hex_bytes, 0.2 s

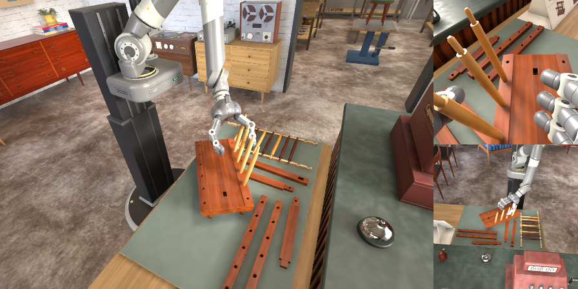R 40 510 614, 20 56 -80, -98 10 -18, 92, tips 0 -65 176, 30 51 178, 0 51 178, -30 51 178. Base. Camera 1500, -3 64 77, 100 5 0

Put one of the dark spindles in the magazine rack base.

7806D67B58696618F38678008458018007A38008007A28008007A3800800800800
